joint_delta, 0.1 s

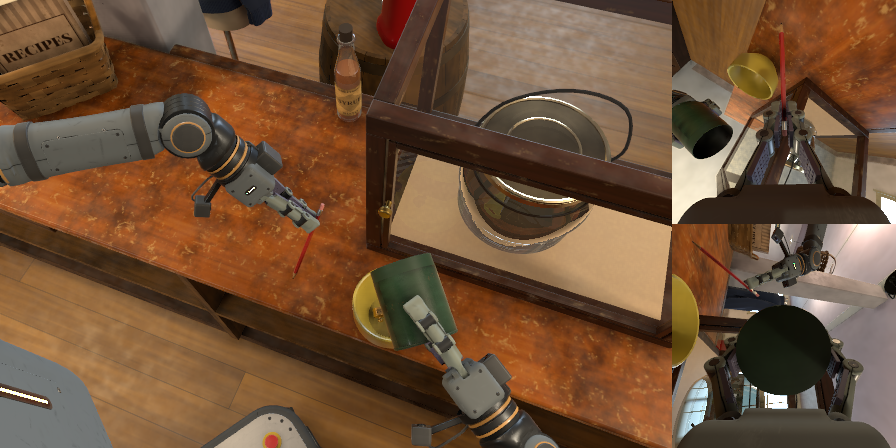R joints 13 -3 55 97 -94 -31, 448 36 211, -3 98 20, -16 -20 97, 82. L joints -24 49 114 69 -52 -6, 415 252 166, 38 -48 -79, 33 87 -37, 6. Torso joints 846. Camera 276 -101 878, 21 40 -89, 83 -56 -5

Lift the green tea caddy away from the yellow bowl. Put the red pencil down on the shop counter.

R535489485493486407491 L513500492473455402501
